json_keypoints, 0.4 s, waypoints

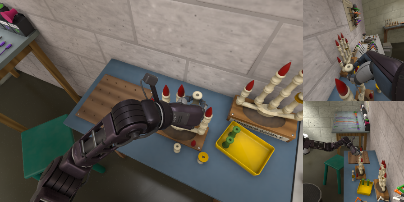R 512 -559 247, 70 -42 -58, -51 -86 0, 5, tips 13 26 104, 13 50 105, 6 38 52, -9 36 47, -18 35 43. Base. Camera 270 -460 672, 51 4 -86, -6 -100 -8
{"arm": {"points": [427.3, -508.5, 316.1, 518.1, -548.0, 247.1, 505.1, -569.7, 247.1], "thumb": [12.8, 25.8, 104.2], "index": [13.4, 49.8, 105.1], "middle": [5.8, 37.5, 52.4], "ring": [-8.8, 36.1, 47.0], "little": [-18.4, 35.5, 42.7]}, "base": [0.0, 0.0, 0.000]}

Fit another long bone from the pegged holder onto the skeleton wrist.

{"arm": {"points": [426.6, -508.3, 224.5, 515.9, -550.1, 155.4, 505.6, -567.3, 155.4], "thumb": [14.4, 36.9, 100.4], "index": [15.2, 39.1, 101.4], "middle": [5.7, 37.5, 52.3], "ring": [-9.0, 36.4, 46.9], "little": [-18.1, 35.5, 42.7]}, "base": [0.0, -0.1, 0.000]}
